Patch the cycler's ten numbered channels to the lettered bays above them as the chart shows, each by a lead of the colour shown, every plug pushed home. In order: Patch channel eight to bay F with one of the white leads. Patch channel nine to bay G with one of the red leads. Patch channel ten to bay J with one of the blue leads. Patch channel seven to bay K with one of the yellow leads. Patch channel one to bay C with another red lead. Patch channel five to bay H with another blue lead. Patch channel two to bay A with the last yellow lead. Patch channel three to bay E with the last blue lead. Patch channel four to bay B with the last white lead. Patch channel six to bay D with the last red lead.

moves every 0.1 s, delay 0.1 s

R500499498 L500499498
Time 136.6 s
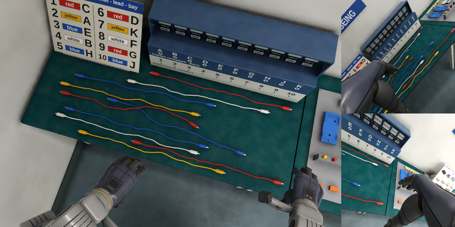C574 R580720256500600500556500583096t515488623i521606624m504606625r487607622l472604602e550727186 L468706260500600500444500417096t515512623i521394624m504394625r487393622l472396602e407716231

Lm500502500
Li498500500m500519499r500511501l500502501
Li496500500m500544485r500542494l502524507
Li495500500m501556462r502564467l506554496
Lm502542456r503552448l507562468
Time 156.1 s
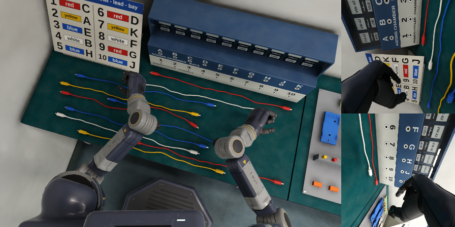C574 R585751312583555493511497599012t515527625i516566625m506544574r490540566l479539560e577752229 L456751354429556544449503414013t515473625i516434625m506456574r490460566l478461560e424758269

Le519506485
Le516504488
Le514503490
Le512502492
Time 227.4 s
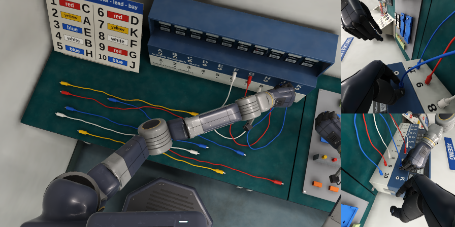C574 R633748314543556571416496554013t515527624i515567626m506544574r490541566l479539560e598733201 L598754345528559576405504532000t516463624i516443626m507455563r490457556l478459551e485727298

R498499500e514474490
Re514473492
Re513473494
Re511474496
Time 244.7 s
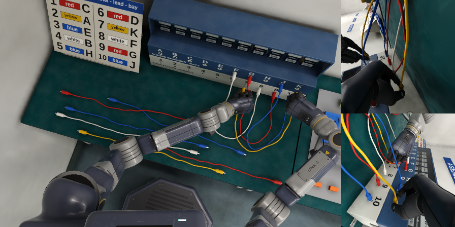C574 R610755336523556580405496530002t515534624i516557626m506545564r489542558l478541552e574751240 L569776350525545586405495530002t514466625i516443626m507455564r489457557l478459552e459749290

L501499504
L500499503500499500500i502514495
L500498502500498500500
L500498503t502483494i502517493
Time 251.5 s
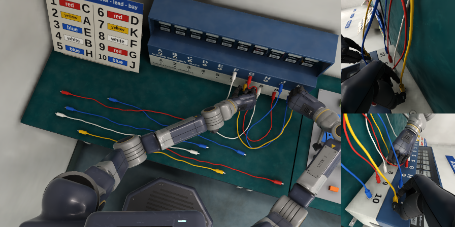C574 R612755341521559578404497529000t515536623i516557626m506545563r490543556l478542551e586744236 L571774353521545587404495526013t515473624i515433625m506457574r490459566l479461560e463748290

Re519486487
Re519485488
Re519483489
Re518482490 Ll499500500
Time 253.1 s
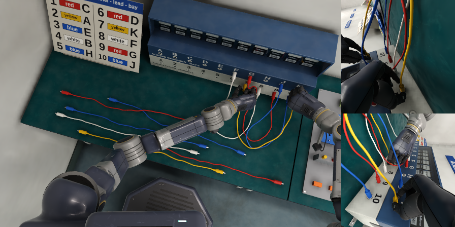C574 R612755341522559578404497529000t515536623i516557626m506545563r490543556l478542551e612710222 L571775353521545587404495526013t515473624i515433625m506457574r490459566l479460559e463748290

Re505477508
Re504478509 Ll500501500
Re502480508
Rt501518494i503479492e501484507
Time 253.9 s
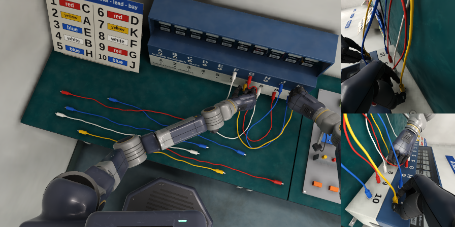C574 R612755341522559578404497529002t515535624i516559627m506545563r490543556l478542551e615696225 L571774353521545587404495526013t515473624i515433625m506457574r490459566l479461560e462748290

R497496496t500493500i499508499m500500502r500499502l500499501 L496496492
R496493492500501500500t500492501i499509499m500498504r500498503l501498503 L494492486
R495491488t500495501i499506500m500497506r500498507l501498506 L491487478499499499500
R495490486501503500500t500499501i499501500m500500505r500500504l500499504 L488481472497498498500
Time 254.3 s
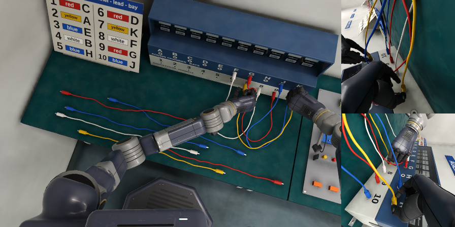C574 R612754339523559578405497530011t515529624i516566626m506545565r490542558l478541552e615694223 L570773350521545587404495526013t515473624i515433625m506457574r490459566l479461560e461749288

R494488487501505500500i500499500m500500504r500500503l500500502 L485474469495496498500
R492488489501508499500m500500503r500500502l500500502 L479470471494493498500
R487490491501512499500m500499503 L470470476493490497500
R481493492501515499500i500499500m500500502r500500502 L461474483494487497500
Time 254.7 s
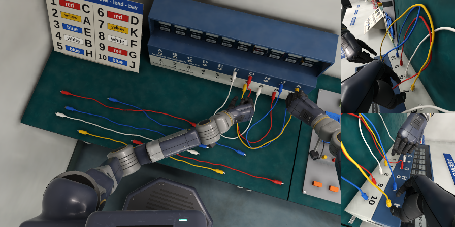C574 R610749334529558576407497537013t515527625i515567626m506543571r490541563l478540557e616690215 L563763337517550585402499521013t515473624i515433625m506457574r490459566l479461560e456754282

R475496493501516500500m500500502r500500502l501500501 L454480491496486498500
R471499494501517500500m500501502l501500501 L450487498498485499500
R469501495501517499500r500499501 L448491501499485500500
R470502495500517499500r500499501l500499501 L448494504499485500500
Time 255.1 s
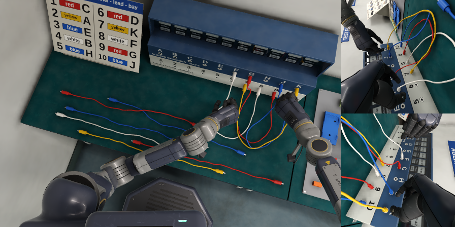C574 R600748331546557568419496558012t515527625i515567626m507543573r490541565l479540559e616684215 L543754333503555583400504501013t515473624i515433625m506457574r490459566l479461560e449759273

R470502495500517500500 L448496506500486500500
R469503495500517500500 L448498506500486500500
R469504495500518499500 L448499506500485501500
R470504496500518499500 L449500507500485501500
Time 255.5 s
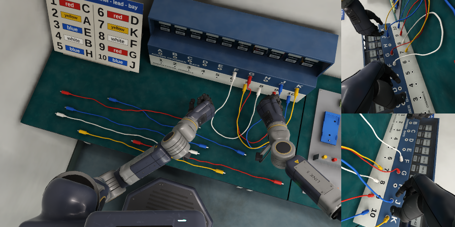C574 R588749329562557554436496577012t515527625i515566626m507543574r490540566l478539560e615683227 L520752336486556582402504480013t515473624i515433625m506457574r490459566l479461560e442762261

R470504496500517500500 L448501507500486500500
R470505496500517500500 L448502507500486500500
R470505496500518499500 L448503506500485501500
R470505497500518499500e469529548 L449503507500485501500
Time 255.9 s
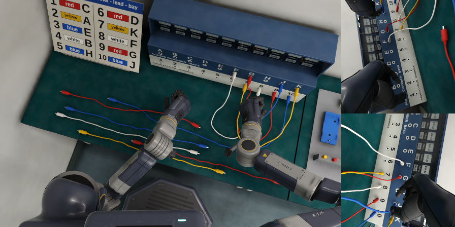C574 R575751327574557536458496591012t515527625i515566626m507543574r490540566l478539560e610694245 L497753339469556576409504460013t515473624i515433625m506457574r490459566l479461560e438762249

R470505497500518499500e465527545 L449504507501486500500
R471505497500518499500e462526540 L449505507501486500500
R471506497500518499500e459525535 L449505507500486500500
R471506497500518500500e458523530 L450505507500486500500
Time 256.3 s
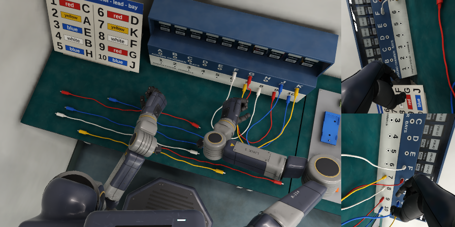C574 R562754325581556515484497599012t515527625i515566626m507543574r490540566l478539560e596706265 L474755343453556568419504441013t515473624i515433625m506457574r490459566l479461560e436761239

R472507497500517500500e457520525 L450506507500486501500
R472508496500517500500e456501529 L449507507500486501500
R472508496500516500500e452468538 L449508507500486500500
R473507498500516500500e449457536 L450508508500487500500
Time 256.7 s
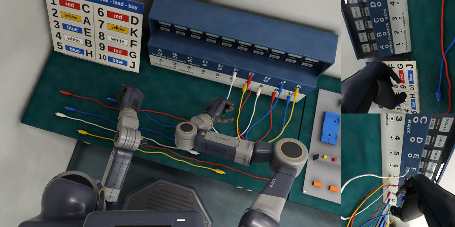C574 R550758324582557493511497599012t515527625i515566626m507543574r490540566l478539560e578713278 L452757347439556556434503425013t515473624i515433625m506457574r490459566l479461560e438760235

R473506499500516500500e450468525 L450508508500487499500
R472508498500516501500e454483515 L450509508500488499500
R473510497501515502500e457493509 L450510508500489499500
R475512497501513503500e462497505 L450511508499489499500
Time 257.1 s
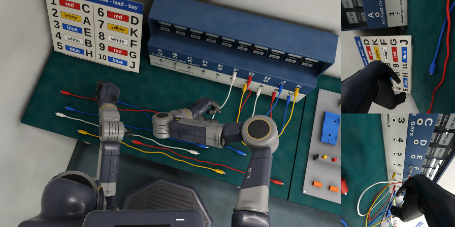C574 R538761323578556474534497594012t515527625i515566626m507543574r490540566l478539560e556699291 L429762351430557543450504414013t515473624i515433625m506457574r490459566l479461560e440761236

R475513498501512503500e463499502 L451512508499490498500
R476514499501511503500e464503500 L453513508499491497500
R477515498502509503500e471509497 L455514508499492497500
R480515499502507504500 L460514507499494497500
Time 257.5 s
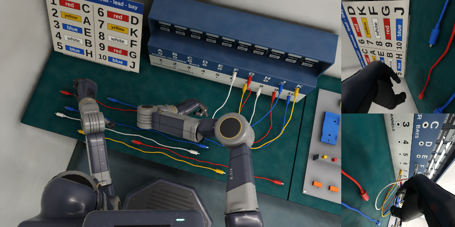C574 R526767322570560460552497586012t515527625i515566626m507543574r490540566l478539560e539699292 L407767355426560531464503407013t515473624i515433625m506457574r490459566l479461560e442762243

R484513500502505504500 L467512506500496497500
R490510499502503503500 L477509504500498497500
R496504499 L490504501
hold
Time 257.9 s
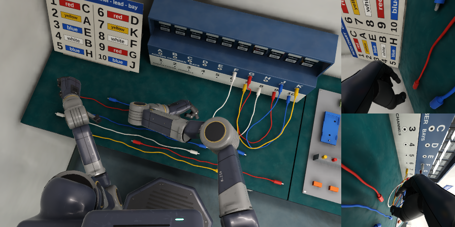C574 R518773322563564457559497581012t515527625i515566626m507543574r490540566l478539560e531704291 L392774358428564525470504405013t515473624i515433625m506457574r490459566l479461560e442762251

hold
hold
hold
hold
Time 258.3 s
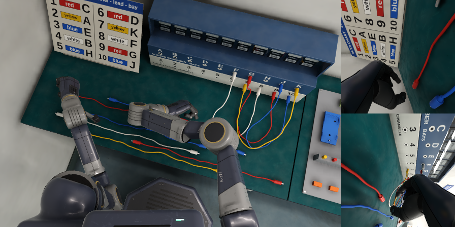C574 R518773322563564457559497581012t515527625i515566626m507543574r490540566l478539560e531704291 L392774358428564525470504405013t515473624i515433625m506457574r490459566l479461560e442762251

R502500498 L502498498
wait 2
R501499499
hold
R501500499500499500500 L500500499
R502507498500496500500 L500507499
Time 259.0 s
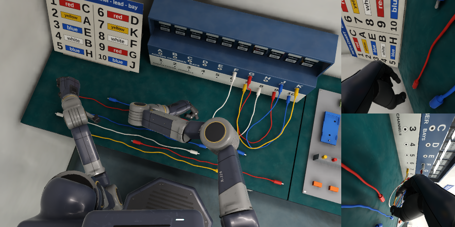C574 R518774322563564457559497581012t515527625i515566626m507543574r490540566l478539560e532704291 L392774358428564525470504405013t515473624i515433625m506457574r490459566l479461560e442762250

R504514497500493500500 L500514500500499500500
R504517497500494500500 L500517500
R503517498501496500500 L500516500
R502515498 L500514499
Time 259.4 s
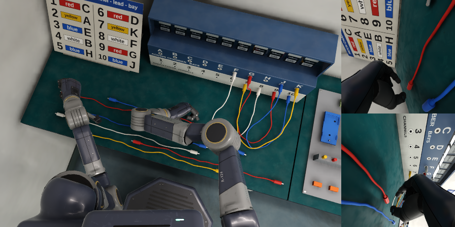C574 R520779322566564462552497585012t515527625i515566626m507543574r490540566l478539560e533706290 L392779358427564524471504404013t515473624i515433625m506457574r490459566l479461560e442762250

R501511499500499500500 L500511499
R501506498 L501506498
L501502498
R501500499
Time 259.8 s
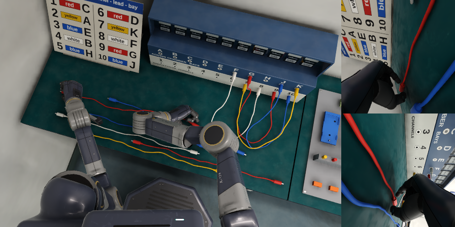C574 R520784322567564463551497586012t515527625i515566626m507543574r490540566l478539560e532710289 L391784358428564524471504404013t515473624i515433625m506457574r490459566l479461560e442762249

hold
Rt500504500i500496500 L500499499500500501500t500498500i500502500
R499502499498500496500t500506500i500494500 L500501499501499505500t500496500i500504500
R499504500495500491500 L502503499503499510500
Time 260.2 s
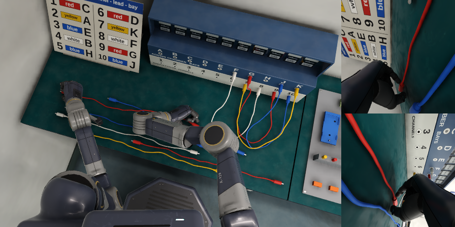C574 R520784322568564463551497586010t515529625i515565626m507543574r490540566l478539560e532710289 L391784358426563524471503404012t515472624i516434625m506457574r490459566l479461560e442762248

R500503499496500493500t501506500i501494500 L502503499502500508500t500496500i500504500
R500502499t502506500i501494500 L501503499t501496500i500504500
R501502499t501506500i501493500 Li500504500
R501502499500500500500t501503499i500496499e497498500 L501502499500500500500t501496500i500505500
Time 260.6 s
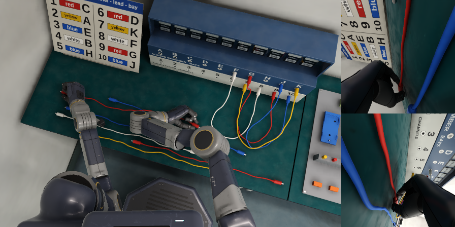C574 R520785322572556460550497586002t514534625i516560626m507543574r490540566l478539560e526712287 L392785358421556526471503404006t514468624i515438626m506457574r490459566l479461560e442762246

Rt502507497i501493497m500500499r500500499l501500499 Lt502496500i501506500
R501502498t502511496i502489496m500500497r500500497l501500497 Lt501496500i501507500
Rt502513496i502487495 Li501508499
Rm500500497r500500497 Lt501498499i501505498
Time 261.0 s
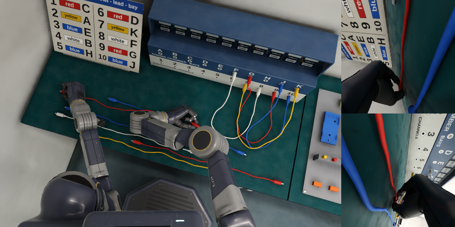C574 R520785322573556460550496586000t514536624i516559626m507544572r490540564l479539558e525712287 L392785359421555526471504404002t514466625i515440627m506456574r490459566l479461560e442762246

Ri502486495m500500497r500500497l501501497 Lt502494498i502509497m500500499r500500499l500500499
Rm500500497 Lt502489496i502513495m500500497r500500497l500500497
R500501498t502512496i502485495m500500497r500500497 L500501498t502487496i503516494l501500497
R499495498500498501500t502515495i503483494m500500497r500501497l500500498 L502495498499501499500t502485495i503518493m500500497r500500497
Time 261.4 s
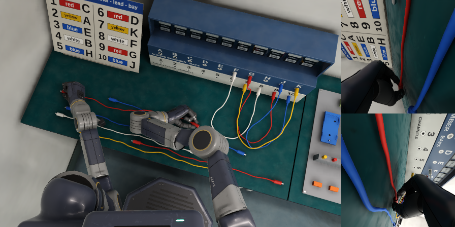C574 R520785322573555460550496586000t514536624i516559626m507544569r490540561l479540555e525712287 L392785359421555526471504404001t514464624i516441626m506456572r490459564l479461558e442762246

R498487499500496501500i503482494m500500497l500500498 L505487497500503499500i503518493m500500497r500500497l501499497
R498478503500492500500t502513496i503485495m500500497r500501497l500500498 L511477498500507500500t502487496i503515495m500500497
R497473504500488500500t502508498i502490497m500500497l500501498 L517472498500511500500t502492498i502510497m500500497r500500497
R497472506500485500500t501507498i501492497m500501498r500501498l500501499 L523472499500514500500t501493498i501508497m500500497r500500497l500500498
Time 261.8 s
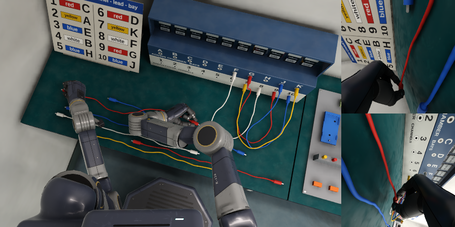C574 R519778323576556467542497591000t514536624i516558626m507544565r490541558l479540552e528708289 L395778358424556532464503407000t514465624i516442626m506456569r490459561l479460555e443762245

R497473507500483500500r500502499 L527473500500515500500m500500497l500500498
R497476508500482500500l500501500e512474506 L529475500500516500500t501492498i501509497m500500497r500499498
R497478508500482501500e512474505 L529477500500516500500t502490497i502510497m500500497r500499498l500499499
R497480507500482500500e514477503 L529480501500516500500t502488496i502512496l500499499
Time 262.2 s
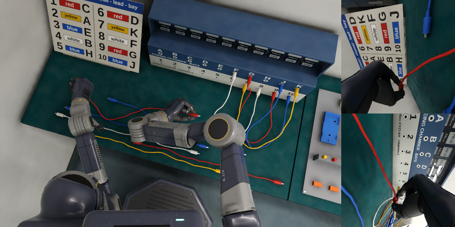C574 R518767328582556488517497598001t514535625i516558626m507545564r490543557l478541551e534697292 L407767359433556549443503418001t514466624i516442626m507456565r490459559l479460553e443762243

R498481507500482500500e514479502 L529481501500516500500t502486496i502513496m500499498r500499498l500499499e499501504
R498482508500482500500e515479502 L529482501501516500500t502485495i502515495l500499499
R498483509500482500500e517478500 L530483501500516500500t502484495i503516494l500499499
R498484510500482500500e516478499 L530483502500516500500t501486496i502514495r499499499e498502511
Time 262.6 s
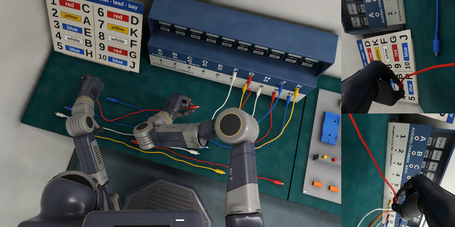C574 R516759333582556511489497599001t514535625i516558626m507545564r490543557l478541551e540687293 L421759360446556564425503434001t515465624i516443626m507455563r490458557l478459552e443762244

R499486509500482500500 L530486502500517499500t501488496i502513495
R499486510500482501500 L531486503500516499500t502486496i502514495
R499488511500482501500 L531490503500516500500t502488496i502512496
R500489512501482500500t501509497i501491497m500500501r499500501 L532490505500516500500t502492498i501507498
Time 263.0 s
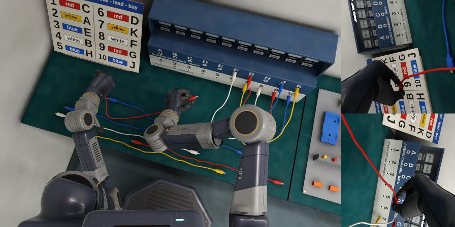C574 R515753338576556533462497593001t514535625i516558626m507545564r490543557l478541551e548678292 L435753362464556575411503454001t514465624i516443626m507455563r490457556l478458551e442762248

R500491512500482500500 L533492505500516500500
R500492513500482500500i501492498e529492493 L533493505500516500500m500500501r500500501
R500493514500482501500i501491497e528497493 L533495506500516499500l500500501
R500495515500482501500t502511497i502489497m500500499r500500499 L535496507500517499500
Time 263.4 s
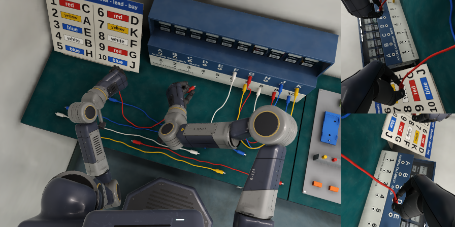C574 R515750345564556552438497579001t514535624i516559626m507545565r489543557l478541552e558673290 L450750364483556581403503477002t515465625i516442626m507455563r490458557l478458551e441762255

R500496516500481500500t502512497i502487496e527497491 L535498508500517500500
R500498517500481500500t502514496i503486495e529504490 L535501508500516500500
R501498518501482501500t502515495i503485494m500500499l500500499 L536502509500516500500
R501498518501482501500t502517494i503483493 L536505509500516500500
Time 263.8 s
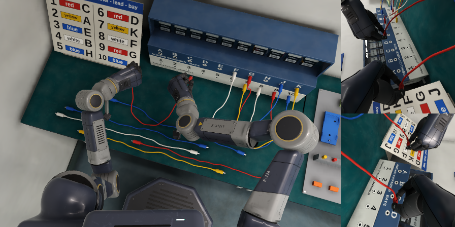C574 R514748354547556568419497559001t514535625i517558626m507545564r490543557l478541551e570672286 L466750368504556583400503502002t515465625i516442626m507455564r490457557l478458552e440761264

R501500518500482501500r500501499 L536509509500516500500
R501503518500483501500 L533519509500515500500
R501506517500485500500i502484494 L529529509500513499500
R502508512500491500500 L518535508500508499500t501490497i502510497
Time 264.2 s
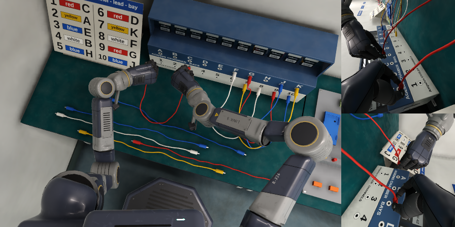C574 R514749362528556578407497536001t514536624i517558626m507545563r490543556l478541551e579674282 L483757372523556579403503526002t515465625i516442626m507455564r490457557l478458552e440759272

R502510507 L507538505t501489496i502511496r500500499
R501510505500499501500t503514495i501486495 L502534504t500490497i501510497m500500499l501500499
R501509505t502509497i500491497 L501525505t501492497i501508497r500499499
R501506503t502507498i500492498 L501514503t501492498
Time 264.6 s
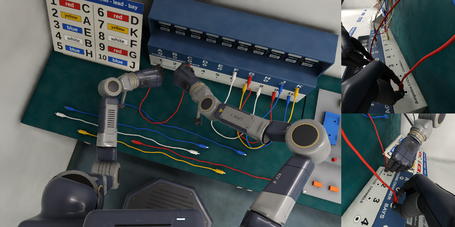C574 R514754366523556579405497530001t514536624i516558626m507545563r490543556l478541551e581680281 L486773375527556578405504530002t514465624i516442626m507455564r490458557l478458551e441759272

Rt502508498m500500501r500499501l501500501 Lm500500501
Lr500500501l500500501
Ri501492497
R500499499
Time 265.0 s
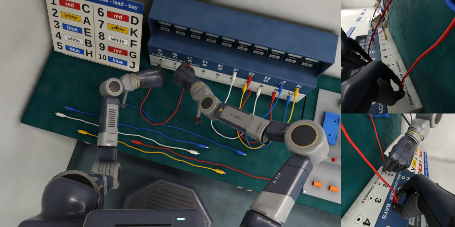C574 R514755367523556579405496530001t515535625i516558626m507545564r490543557l478541551e581682281 L487775376527556578405504530002t514465624i516442626m507455564r490457557l478458551e441759272

hold
hold
hold
Re506512497
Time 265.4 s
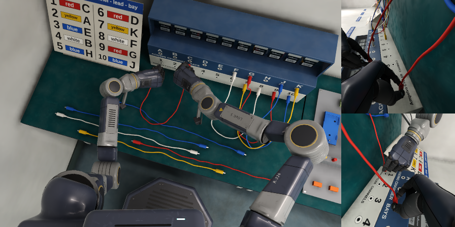C574 R514755367523556579405496530001t515535625i516558626m507545564r490543557l478541551e581682281 L487775376527556578405504530002t514465624i516442626m507455564r490457557l478458552e441759272

Re510522494 Le497500502
Re512526492
Re511527491
Re507528492
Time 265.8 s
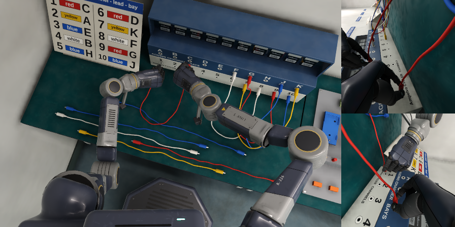C574 R514755367523557579405496530001t515535625i516558626m507545564r490543557l478541551e585690279 L487775376527556578405504530002t514465624i516442626m507455564r490457557l478458552e440760272

Re506529491
Re505530490
Re503532489
Re500532489
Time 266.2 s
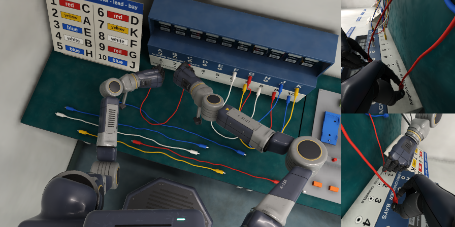C574 R514755367523557579405496530001t515535625i516558626m507545564r490543557l478541551e588702275 L487775376527556578405504530002t514465624i516442626m507455564r490457557l478458552e440759272

Re498531489
Rt500509497e495533488
Re492535487
Re489535486
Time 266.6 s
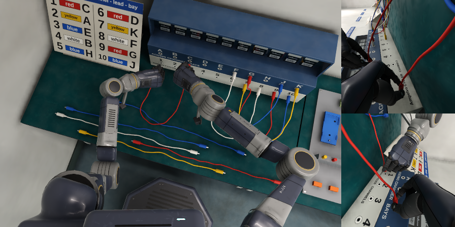C574 R514755367523557579405496530001t515535625i516558626m507545564r490543557l478541551e587717270 L487775376527556578405504530002t514465624i516442626m507455564r490457557l478458552e440759272

Re485535486
Re481534486
R500499499501500499500e478533486
Re475531486
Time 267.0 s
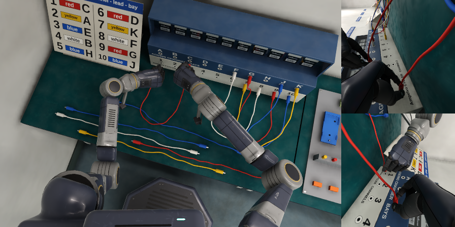C574 R515755367523557579405496530001t514535624i516558626m507545564r490543557l478541551e580732263 L487775376527556578405504530002t514465624i516442626m507455564r490457557l478458552e440759272

Re473528487
Re471524488
Re470521489
Re472517491
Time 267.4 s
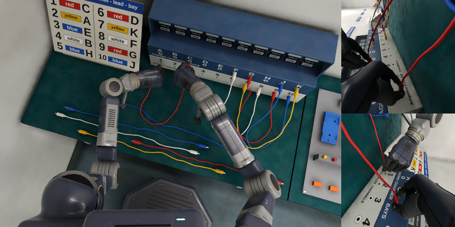C574 R514755367523556579405497530001t514535624i516558626m507545564r490543557l478541551e569744258 L487775376527556578405504530002t514465624i516442626m507455564r490457557l478458552e440759272

hold
hold
Lt502491497i501507498
hold
